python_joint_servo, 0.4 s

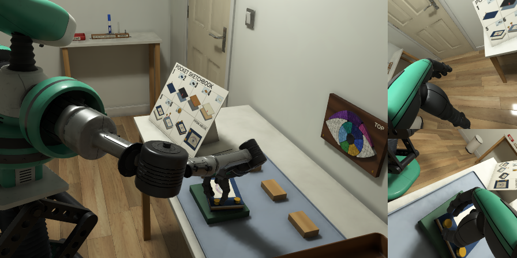R joints 57 88 -65 92 -53 73 85, 396 -416 79, 1 0 -100, 5 100 0, 32, tips 15 23 124, 23 70 125, 6 70 125, -10 40 66, -22 40 59. L joints 7 76 51 113 84 -104 12, 383 457 387, 0 0 -100, -100 0 0, 96, tips 15 12 123, 21 -106 124, 4 -106 125, -13 -107 122, -28 -104 102. Torso joints 223. Base. Camera -329 -978 771, 66 60 -45, 69 -72 3
right.servo_j([1.001, 1.543, -1.132, 1.610, -0.929, 1.273, 1.486])
right.gripper.move(0.032)
right.move_thumb(0.015, 0.023, 0.124)
right.move_index(0.023, 0.070, 0.125)
right.move_middle(0.006, 0.070, 0.125)
right.move_ring(-0.010, 0.040, 0.066)
right.move_little(-0.022, 0.040, 0.059)
left.servo_j([0.117, 1.323, 0.882, 1.969, 1.463, -1.813, 0.209])
left.gripper.move(0.096)
left.move_thumb(0.015, 0.012, 0.123)
left.move_index(0.021, -0.106, 0.124)
left.move_middle(0.004, -0.106, 0.125)
left.move_ring(-0.013, -0.107, 0.122)
left.move_little(-0.028, -0.104, 0.102)
torso.move(0.223)
base.move(0.000, 0.000, 0.000)

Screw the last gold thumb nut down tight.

right.servo_j([1.184, 1.245, -1.182, 1.427, -1.254, 1.865, 0.849])
right.move_index(0.024, 0.070, 0.125)
right.move_middle(0.007, 0.070, 0.126)
right.move_ring(-0.010, 0.041, 0.066)
right.move_little(-0.021, 0.039, 0.060)
left.servo_j([0.118, 1.324, 0.884, 1.967, 1.465, -1.815, 0.209])
torso.move(0.222)
